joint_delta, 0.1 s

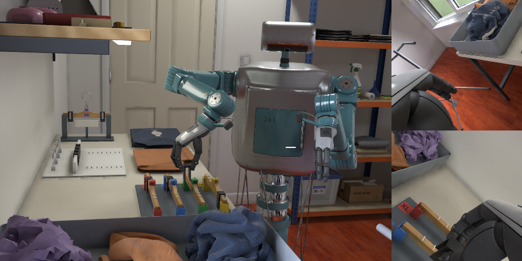R joints 107 32 -106 81 66 -96 116, 606 -286 160, 0 0 -100, 37 -93 0, 16, tips 15 31 124, 24 63 126, 7 63 125. L joints 47 0 -21 110 0 -111 21, 545 119 164, 0 0 -100, -100 0 0, 96, tips 15 12 123, 21 -106 124, 4 -106 125. Torso joints 272. Base. Camera 1860 -55 548, -96 -16 -21, -17 98 4

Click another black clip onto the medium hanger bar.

R465446506475493497538485t501511497i499495499m500495498 L499500500498500503500500 T501 B500500500
